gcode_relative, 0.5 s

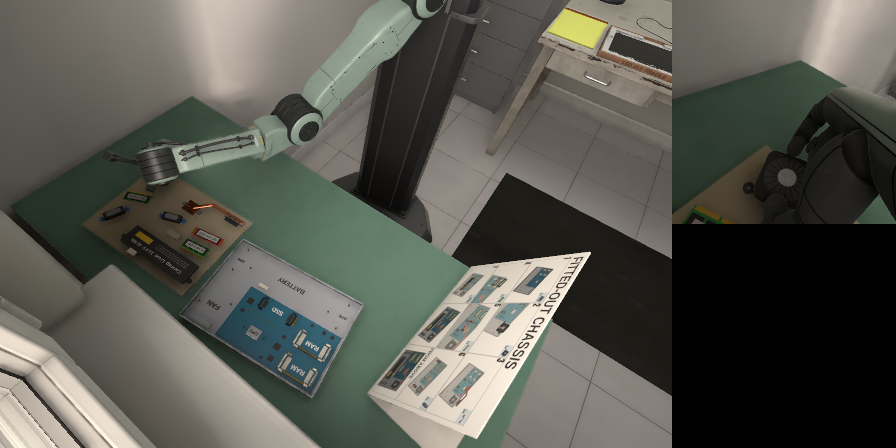R 618 -422 36, 14 -40 -91, -92 -38 2, 30, tips 22 23 132, 22 90 133, 8 53 79, -13 51 70. Base. Camera 991 291 836, -52 -24 -82, -51 86 7

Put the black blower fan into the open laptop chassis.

G91 G1 X12.5 Y19.5 Z15.7 A-0.3 B-0.4 C11.5 S15.0
M100 (thumb) 0.1 1.0 0.0
M100 (index) 0.0 -1.0 -1.0
M100 (middle) 0.0 0.0 -1.4
M100 (ring) 0.0 1.1 -1.4
